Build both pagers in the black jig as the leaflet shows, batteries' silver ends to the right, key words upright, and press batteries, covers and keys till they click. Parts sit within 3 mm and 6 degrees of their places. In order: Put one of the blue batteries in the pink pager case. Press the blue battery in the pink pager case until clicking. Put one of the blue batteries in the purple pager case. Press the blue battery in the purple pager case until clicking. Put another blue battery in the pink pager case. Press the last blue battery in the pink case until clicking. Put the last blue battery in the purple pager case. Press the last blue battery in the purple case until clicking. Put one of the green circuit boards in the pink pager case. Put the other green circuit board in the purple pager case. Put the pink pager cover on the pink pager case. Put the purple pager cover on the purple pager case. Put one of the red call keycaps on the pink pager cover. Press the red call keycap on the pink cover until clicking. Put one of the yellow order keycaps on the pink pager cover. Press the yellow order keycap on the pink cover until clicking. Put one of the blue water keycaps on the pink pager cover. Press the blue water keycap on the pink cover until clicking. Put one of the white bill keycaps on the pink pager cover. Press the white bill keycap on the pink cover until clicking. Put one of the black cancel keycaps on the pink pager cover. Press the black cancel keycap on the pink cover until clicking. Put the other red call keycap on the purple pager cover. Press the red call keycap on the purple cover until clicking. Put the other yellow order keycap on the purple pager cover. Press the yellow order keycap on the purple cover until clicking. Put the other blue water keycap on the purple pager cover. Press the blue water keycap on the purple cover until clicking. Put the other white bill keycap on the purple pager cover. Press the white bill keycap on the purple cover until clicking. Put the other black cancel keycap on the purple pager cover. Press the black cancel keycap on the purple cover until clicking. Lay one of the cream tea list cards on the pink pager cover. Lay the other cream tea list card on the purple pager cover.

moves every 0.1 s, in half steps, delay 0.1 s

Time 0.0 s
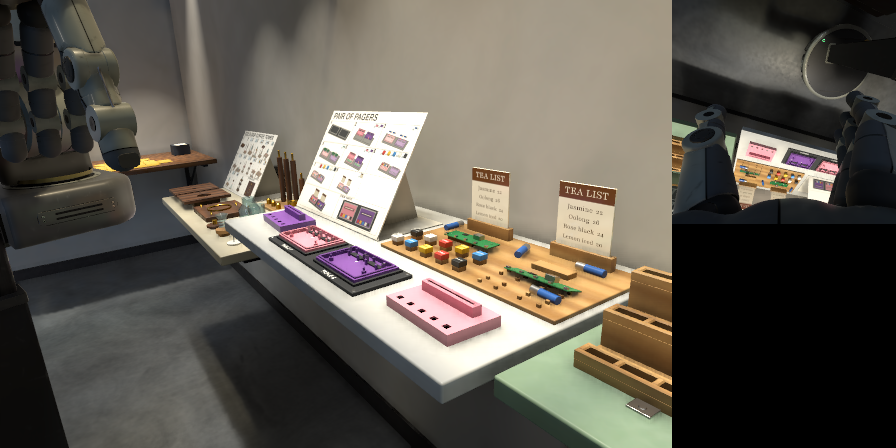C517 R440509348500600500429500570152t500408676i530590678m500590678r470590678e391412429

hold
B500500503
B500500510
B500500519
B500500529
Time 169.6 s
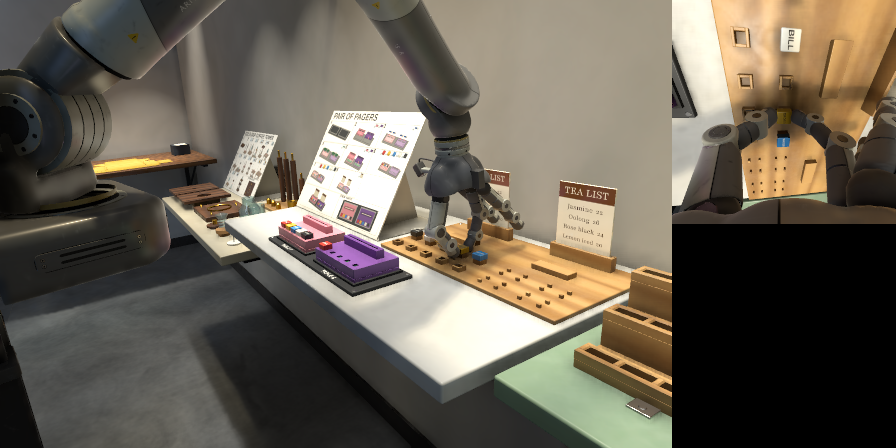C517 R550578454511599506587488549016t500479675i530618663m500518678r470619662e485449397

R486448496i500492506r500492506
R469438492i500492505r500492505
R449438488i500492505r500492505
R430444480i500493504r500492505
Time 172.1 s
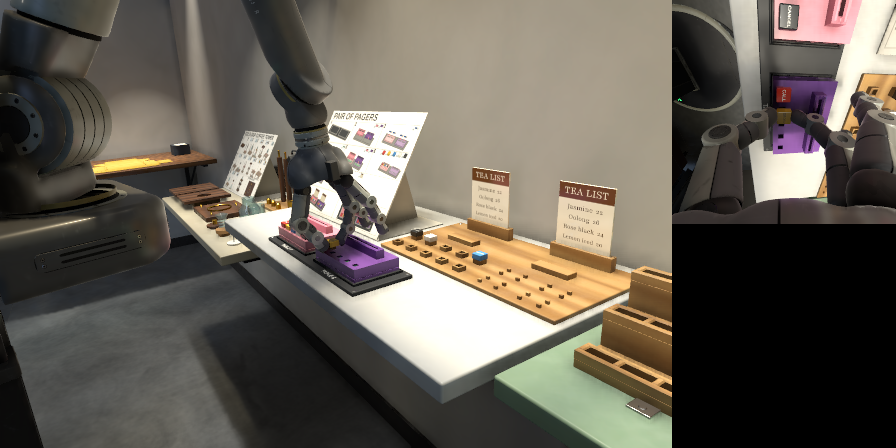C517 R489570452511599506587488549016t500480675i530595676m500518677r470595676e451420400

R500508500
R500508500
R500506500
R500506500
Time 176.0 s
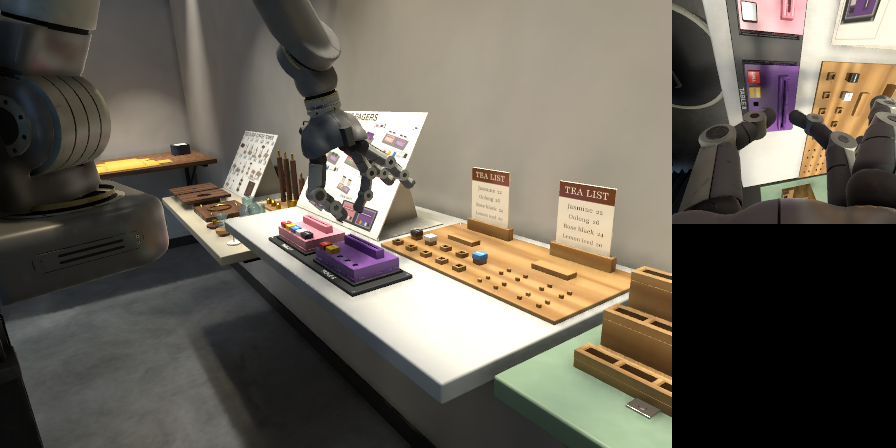C517 R502555453518598510585479548017t500477675i530615665m500517676r470617663e444417395

R603512481499500502500
R603514483499500502500
R605514482497500503500e572550484
R605514481497500503500
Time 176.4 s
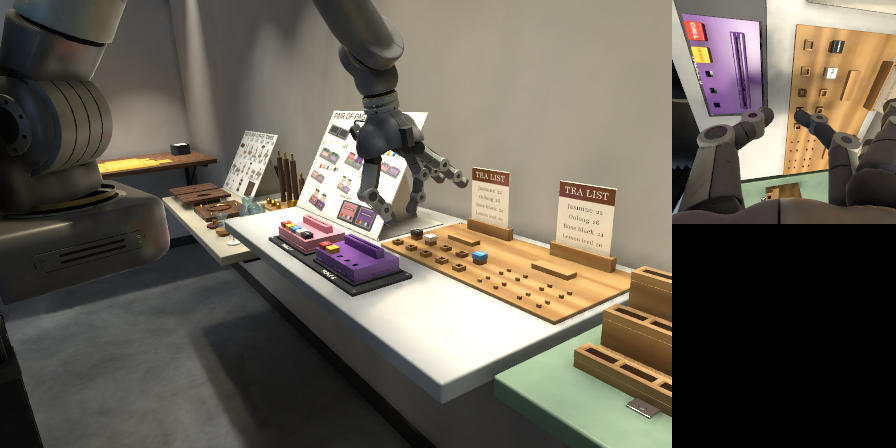C517 R525558450515599509586483548027t500474676i530624657m500524678r470625657e460426391

R599516482499500502500
R591520484499500502500
R579528486498500501500
R565538488498500501500
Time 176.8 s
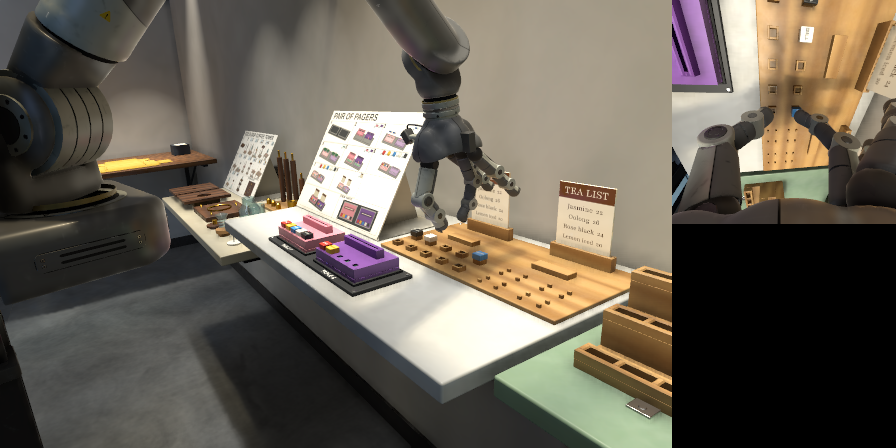C517 R546561446511599507586487549028t500473676i530624657m500524678r470625657e475438389

R542546494
R518554499
R504550499
R500538500
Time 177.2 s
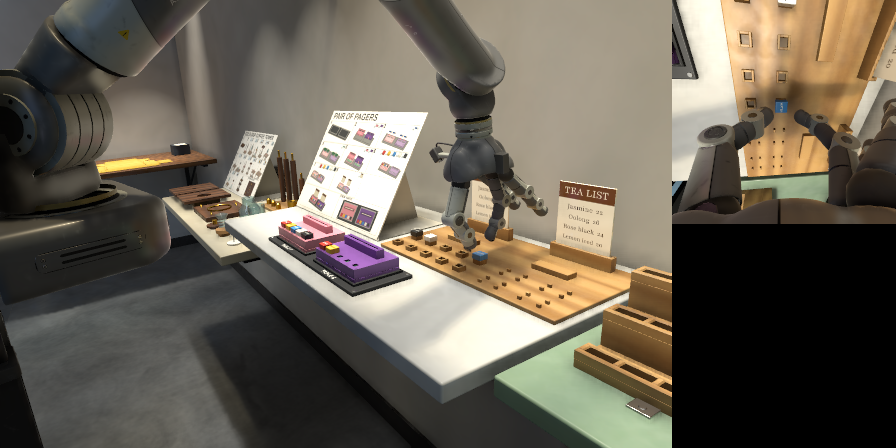C517 R556571444510599506586489549028t500473676i530624657m500524678r470625657e484448391

R498524501
R498512501
hold
R500500500
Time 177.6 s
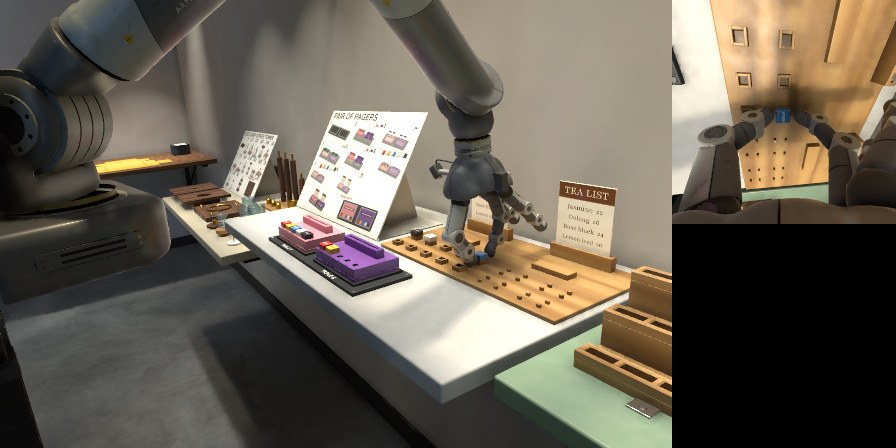C517 R556577444510599506586488549028t500473676i530624657m500524678r470625657e485451391

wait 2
Rt500505500m500495500
hold
Rt500505500
Rt500505500m500495500
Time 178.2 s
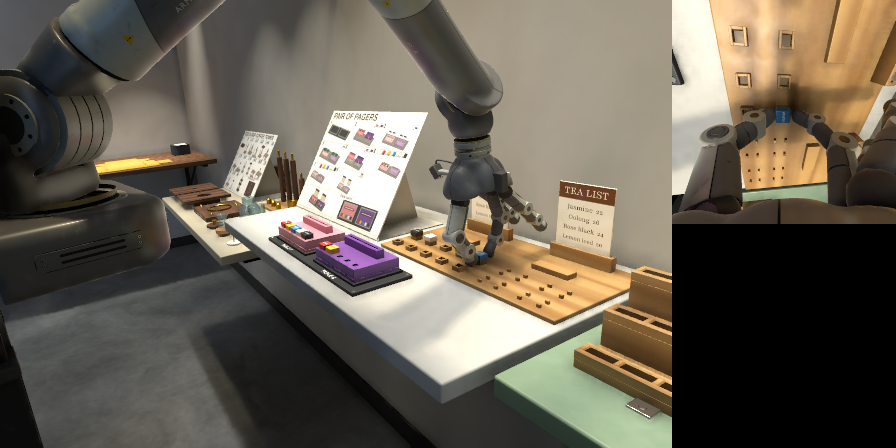C517 R556577444511599506586488549021t500477676i530624657m500521678r470625657e485451391

Rt500505500m500495500
Rt500501500m500499500
Rt500503499i500499502m500496498r500498502
Rt500506497i500496504m500491496r500493506
R498488501t500507497i500493506m500490496
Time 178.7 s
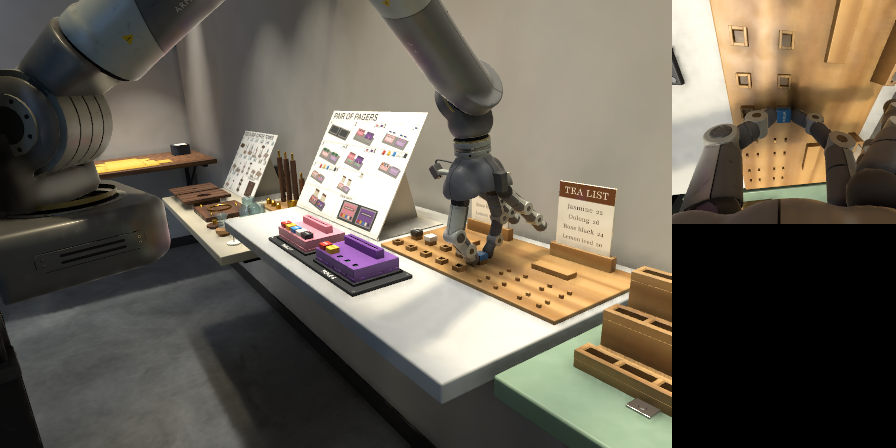C517 R556577444511599506586488549017t500479676i530625657m500519678r470625657e485451391

R496466499t500507497i500493506m500489496r500493506e489484491
R484446496i500492506r500492506
R467438493i500492506r500492506
R445440489i500492506r500492506
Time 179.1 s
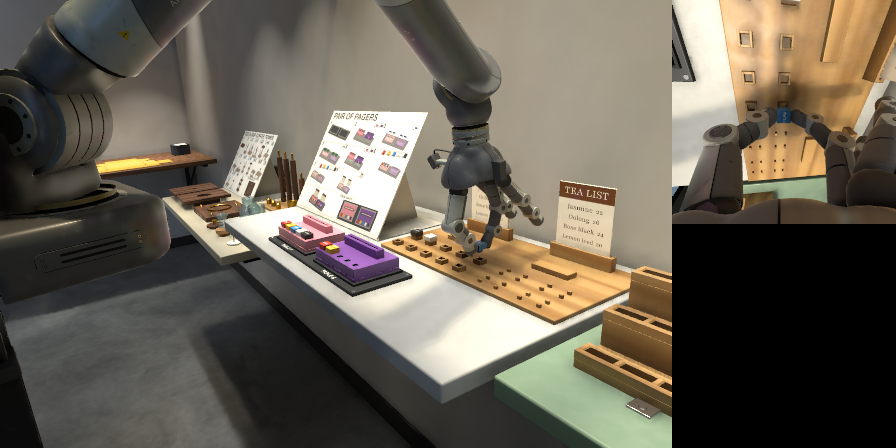C517 R555571444511599506586488549015t500480676i530617663m500518678r470617664e482446390

R425446484i500492505r500492505
R412454482i500492505r500493504
R401466487i500492505r500497502
R394478493i500492505r500495503e427446492
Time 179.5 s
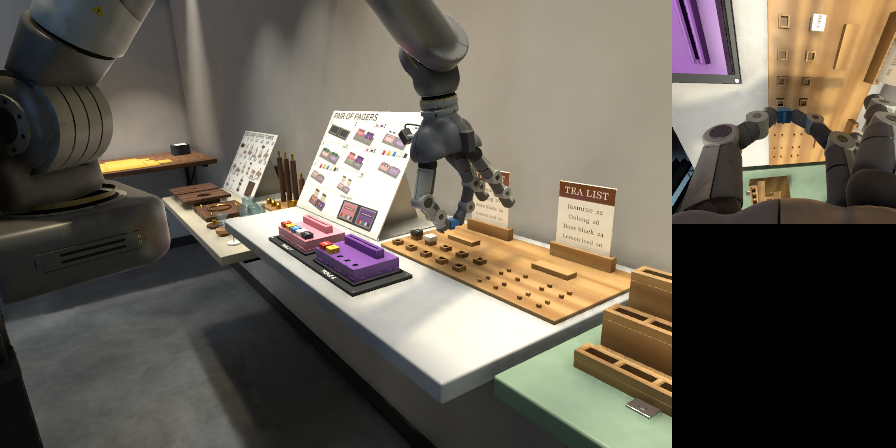C517 R540559440511599506586487549015t500480676i530607670m500518678r470606671e469432387

R389486498i500492504r500495503e430454497
R390494500i500495502r500497502
R390500502i500497501r500498501
R393508512i500496501
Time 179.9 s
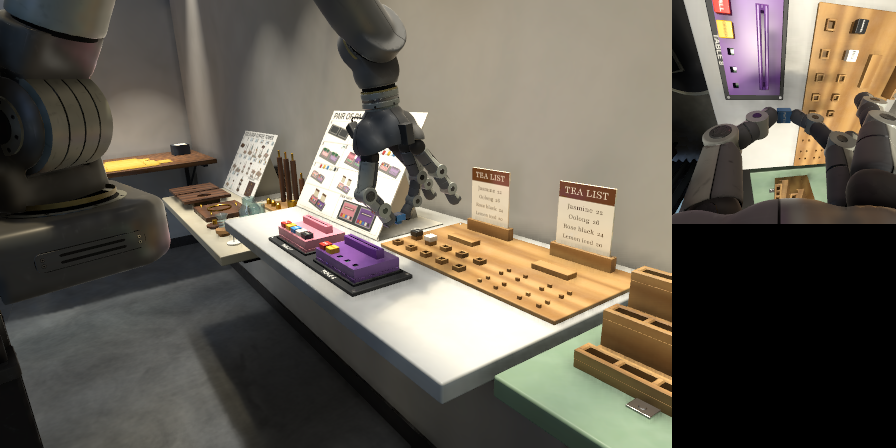C517 R516555439512599506586487549015t500480676i530598675m500518678r470602674e452421387

R400516520r500500499
R422532526i500497501r500499500
R460554526
R485560519r500496502
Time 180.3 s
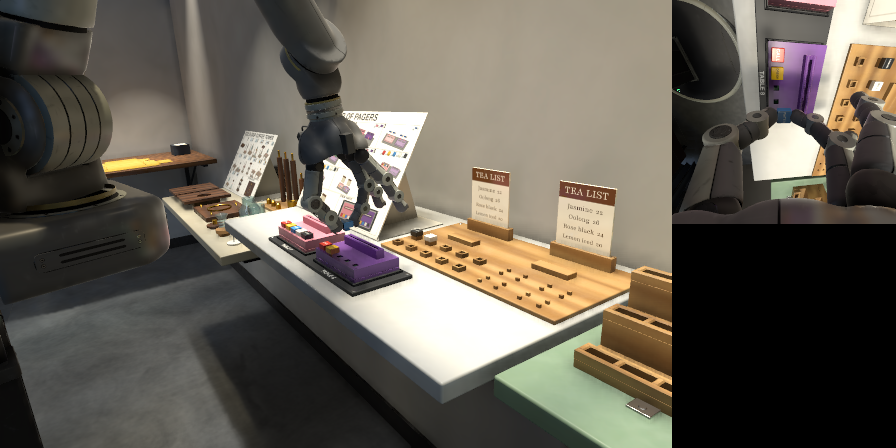C517 R495559443512599506586487549015t500480676i530594676m500518678r470601674e442416392

R496546509
R499526502
R500512500r500497501
hold
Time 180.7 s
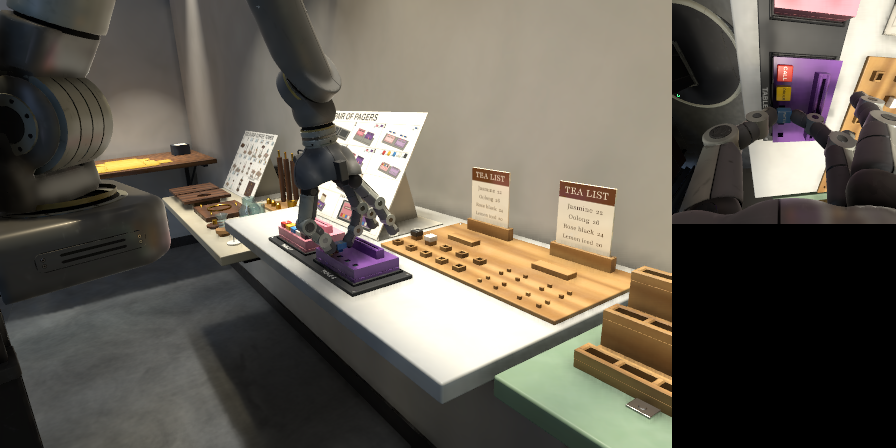C517 R493569446511599506586488549015t500480676i530594676m500518678r470598675e451420396

hold
hold
R500502500501500498500
R500506500
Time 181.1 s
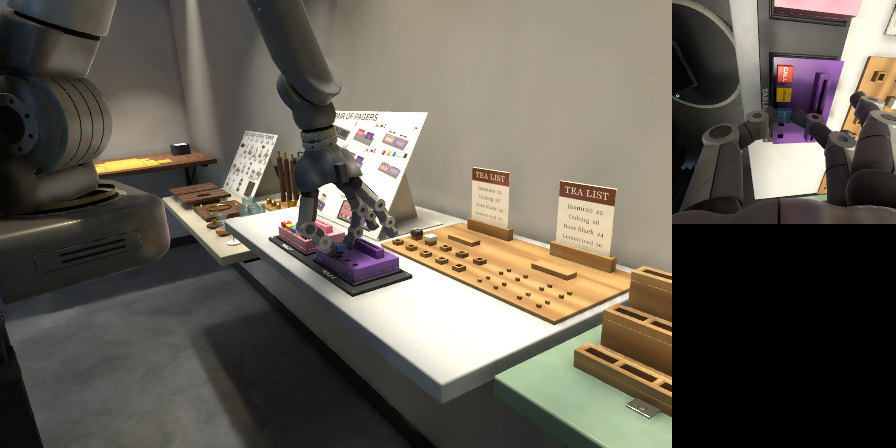C517 R493570446511599506586488549015t500480676i530594676m500518678r470595676e451420396

R498508501501500498500
R498508501501500498500
R500506500
R499506498
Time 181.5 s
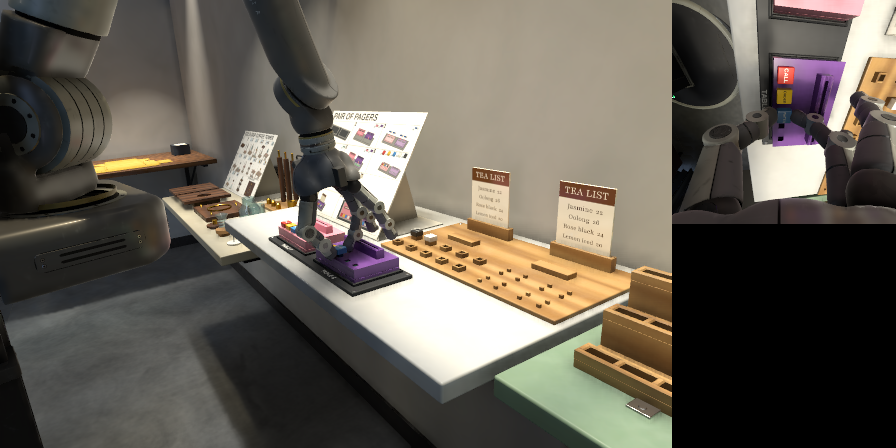C517 R493571446512599507586486549015t500480676i530594676m500518678r470595676e451420398

R500506500
hold
hold
hold
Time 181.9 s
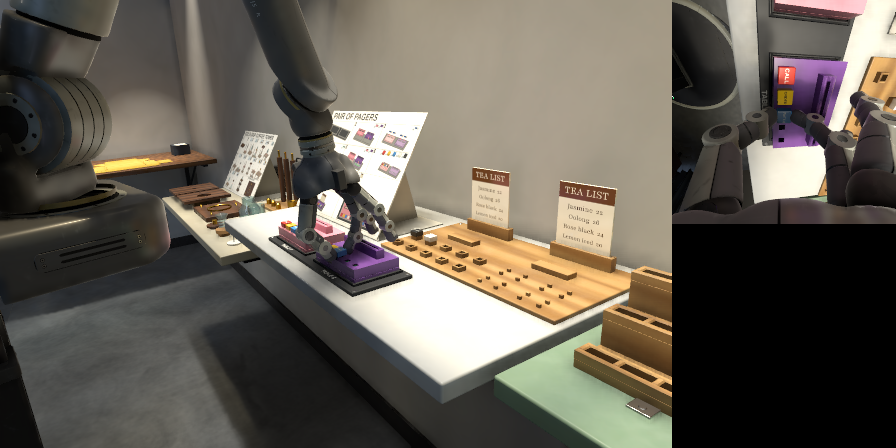C517 R493572446513599507586485549015t500480675i530594676m500518677r470595676e451421398

hold
hold
hold
hold
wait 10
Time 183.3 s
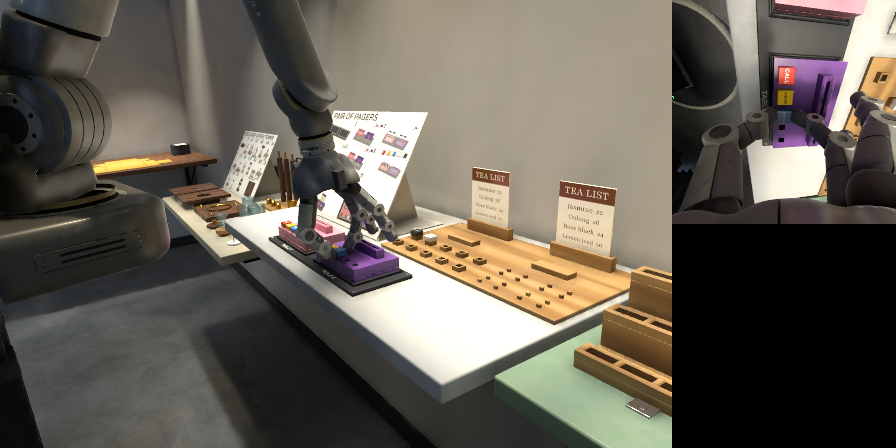C517 R493572446513599507586485549015t500480675i530594676m500518678r470595676e451421398

hold
hold
hold
hold
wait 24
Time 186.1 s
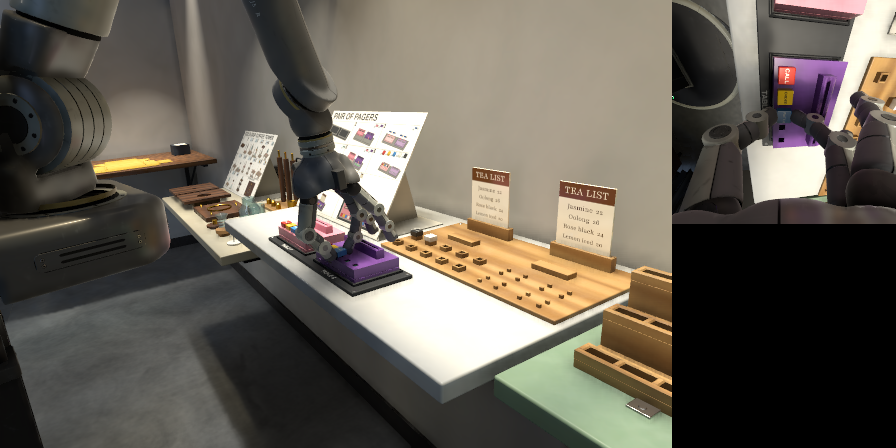C517 R493572446513599507586485549015t500480675i530594676m500518678r470595676e451421398

hold
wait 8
Rt500504499m500494498r500499500
Rt500501500m500499500r500499500
Rt500499500m500501500r500501500
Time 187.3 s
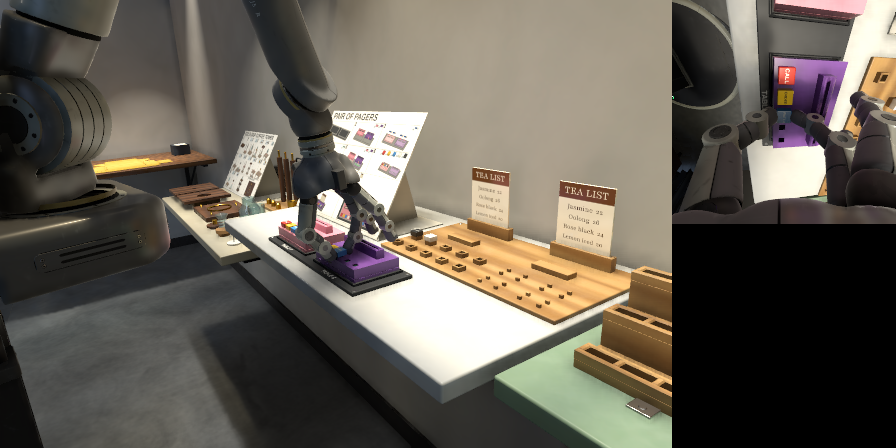C517 R493572446513599507586485549015t500480675i530594676m500518678r470595676e451421398

Rt500497500m500503500r500501500
Rt500496500m500504500
Rt500496500
Ri500502499m500504500r500502499
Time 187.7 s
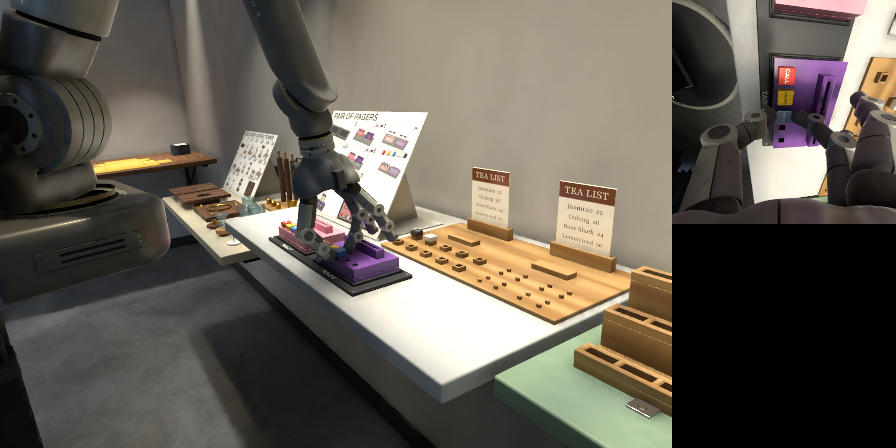C517 R493572446513599507586485549020t500477676i530594676m500520677r470596676e451421398

hold
R502492499m500503501
R502470499m500501500
R507458504501500498500i500512494r500512493e471484479
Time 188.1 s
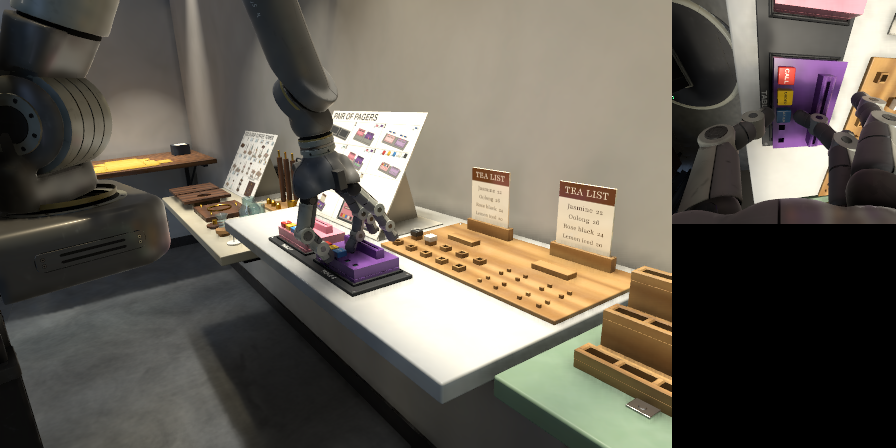C517 R493572446513599507586485549026t500475676i530596675m500524678r470597675e451420398

R523472514504502493500t500499500i500520489r500518489e485492492
R533496520506502490500r500519488
R522522512i500515490r500517488
R505532503i500511491
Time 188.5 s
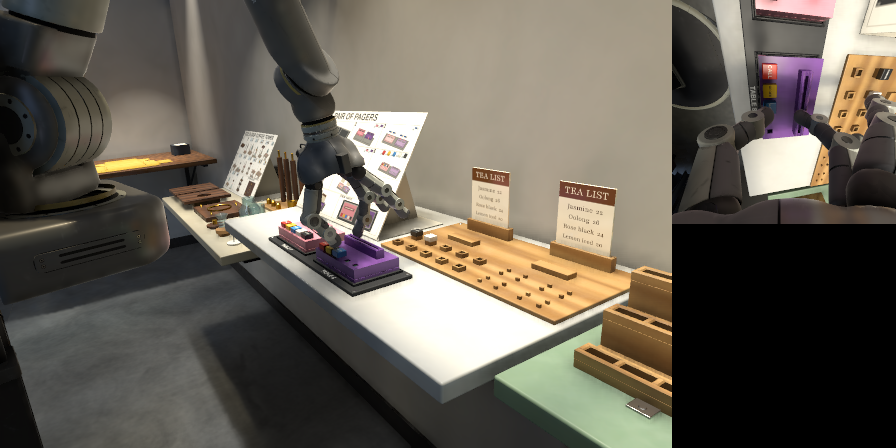C517 R497566448517598510586480548027t500474676i530612667m500524677r470612666e448419396

R500534500t500498501m500501501r500507494
R504538501t500495503i500505496
R507536502t500493504m500500501
Rt500491505
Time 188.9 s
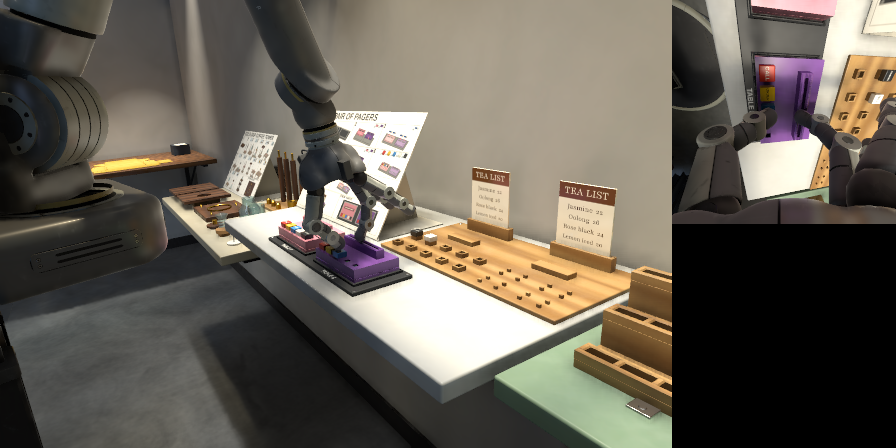C517 R497568448518598510586480548023t500479672i530623658m500525677r470623658e451420398

Rt500490506
Rt500489507
R507526502t500492504
R507502504t500497503i500498502m500494499r500497503
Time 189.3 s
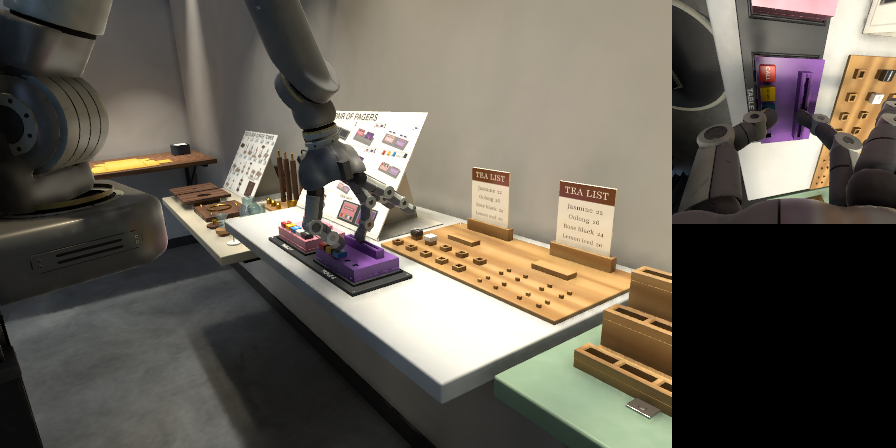C517 R497568448517598509586480548023t500479673i530624658m500525677r470624657e450420398

R509474504t500492504i500501499m500500501r500501500
R505444505t500492503
R514436513t500496501
R548468530499500502500i500502498m500502500
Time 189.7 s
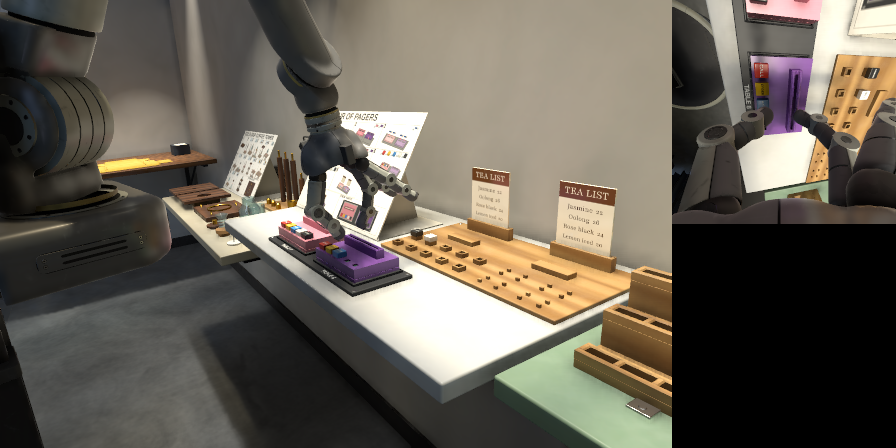C517 R499560449518598510586480548029t500472676i530623659m500524678r470625657e445418395

R580500546497500505500e580536502
R591512551497500505500t500501500
R587510550499500504500i500503497
R585510551499498502500
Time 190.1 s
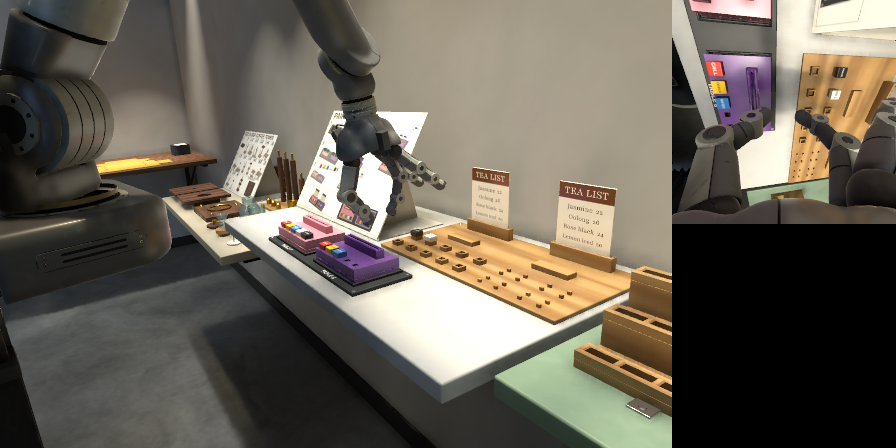C517 R515559459514599508586484548030t500472676i530622659m500525678r470625657e457423396

R585512549497498503500
R580518546
R570524540498500501500
R554534530500500500500
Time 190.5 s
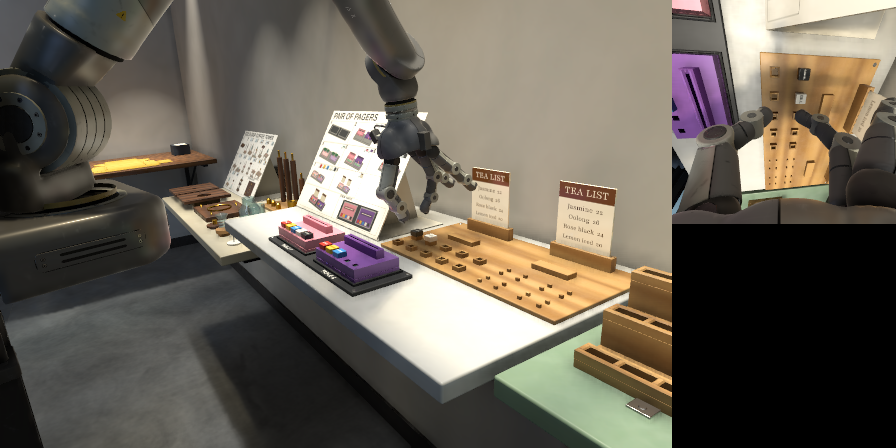C517 R533563469511599506586487549030t500472676i530622659m500525678r470625657e472435402

R537546521500500500500e540548516
R515550510
R503548503
R498538499
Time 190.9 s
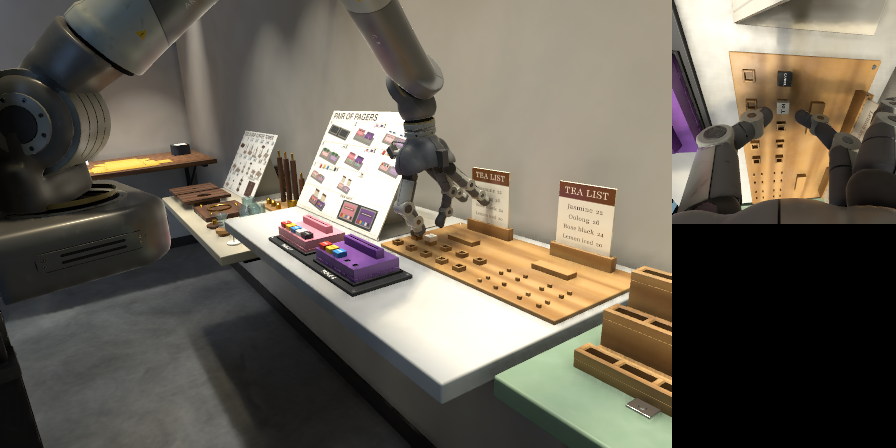C517 R539572473510599505586488549030t500472676i530622659m500525678r470625657e481446407

R499526498
R500514500
hold
hold
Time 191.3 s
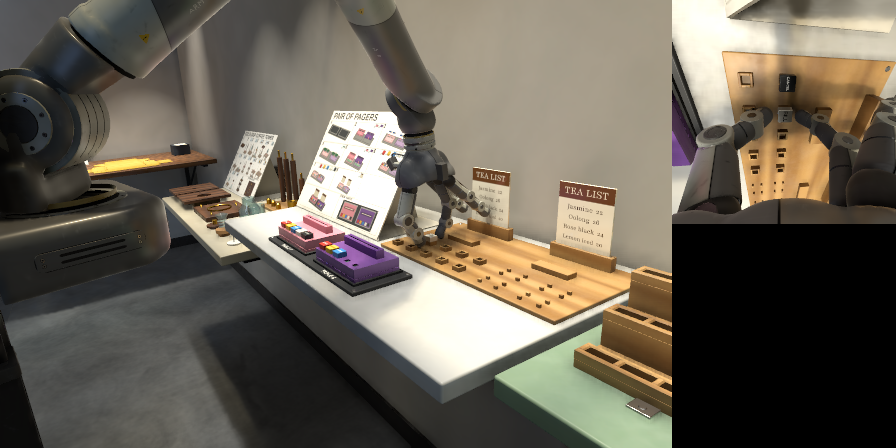C517 R539577473511599506586488549030t500472676i530622659m500525678r470625657e483449408

hold
hold
hold
hold
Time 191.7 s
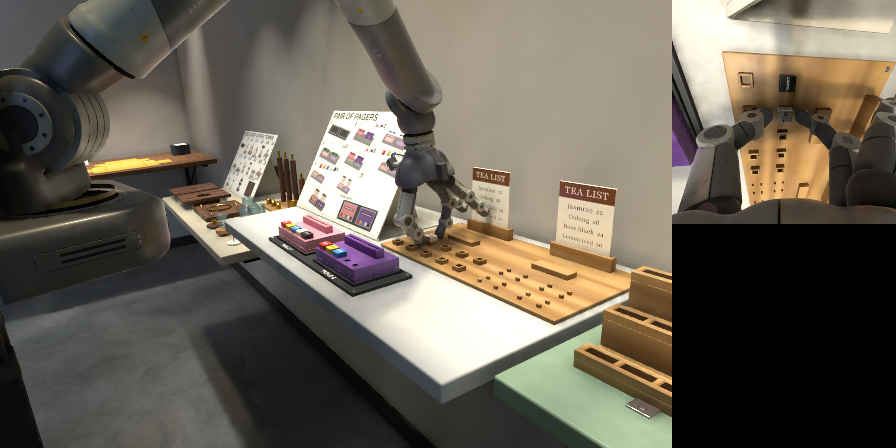C517 R539577473511599506586488549030t500473676i530622659m500525678r470625657e483449408

hold
hold
hold
Rt500499499
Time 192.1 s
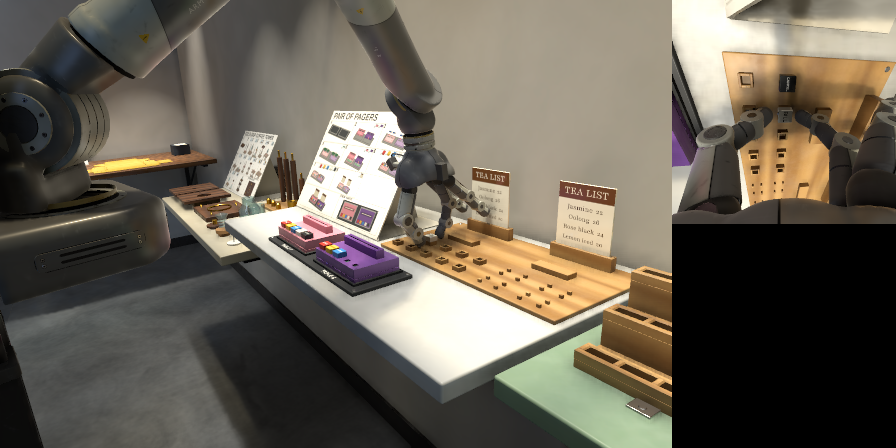C517 R539577473511599506586488549030t500473676i530622659m500525678r470625657e483449408

Rt500503499i500502498m500498500
Rt500505500m500495500
Rt500504500
Rt500504500i500503497m500495500
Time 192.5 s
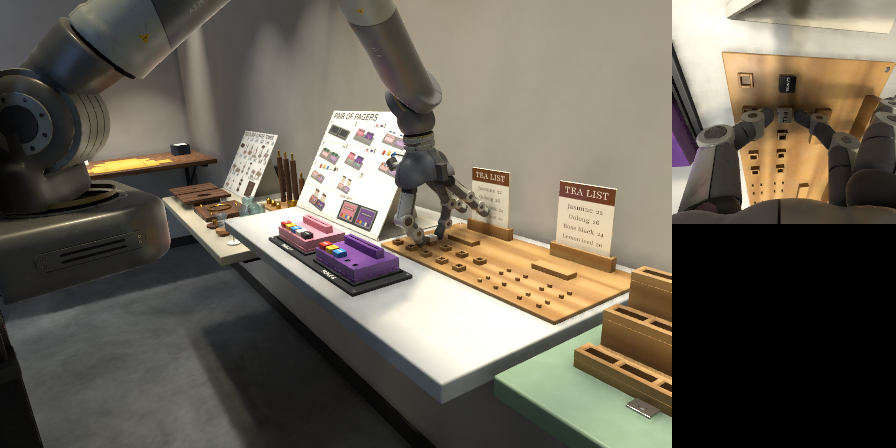C517 R539577473511599506586488549025t500475676i530621660m500523678r470625657e483449408

Rt500504500m500495500
Rt500504500m500495500
Rt500504500m500501500
Rt500501500m500498499
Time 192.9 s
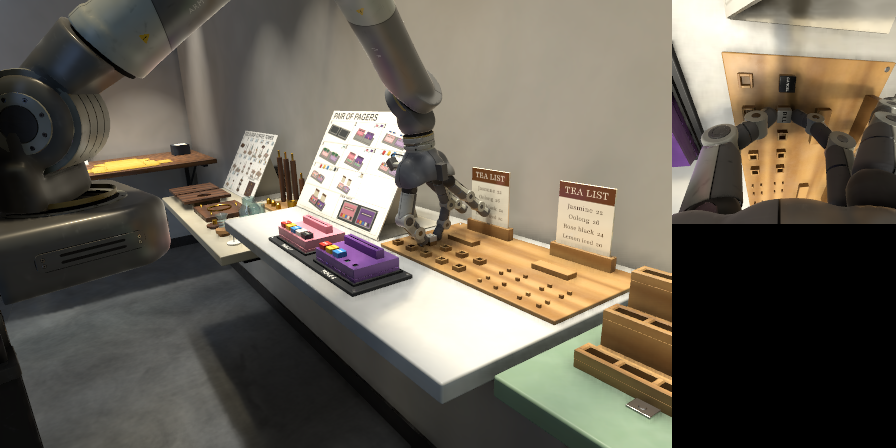C517 R539577473511599506586488549018t500479676i530621661m500519679r470625657e483449408

Rt500502499i500503498m500493498r500498501
Rt500504498i500498501m500488496r500494505
Rt500505498i500494505m500488496r500493506
R498482499t500506498i500492506r500492506
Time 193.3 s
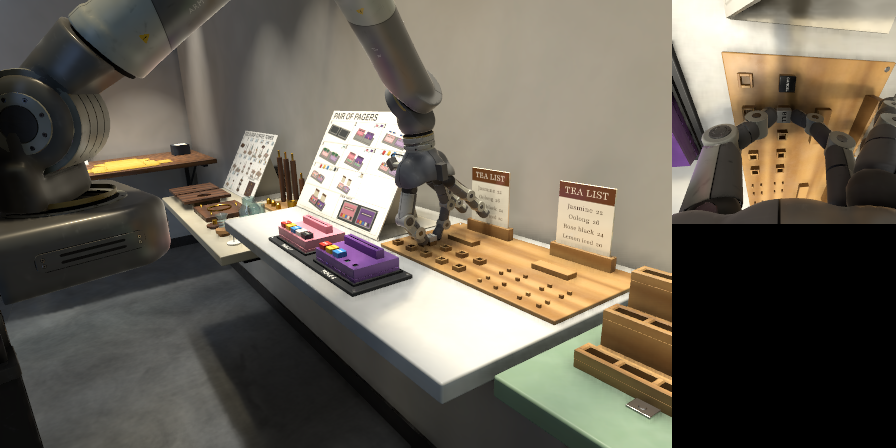C517 R539577473511599506586488549016t500479676i530620661m500518678r470621660e483449408

R495460497i500492506r500492506
R480446487i500492506r500492506
R464444475i500492505r500492505
R445452461i500492505r500492505
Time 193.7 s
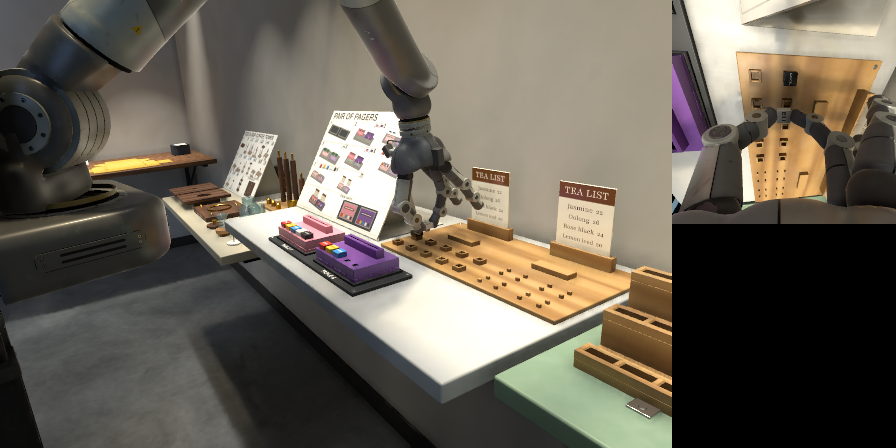C517 R536569471511599506586487549015t500479676i530611668m500518678r470612667e479444406

R428462452r500492505e445442460
R418474444i500494503r500492505
R414482439i500494503r500492505
R414490437
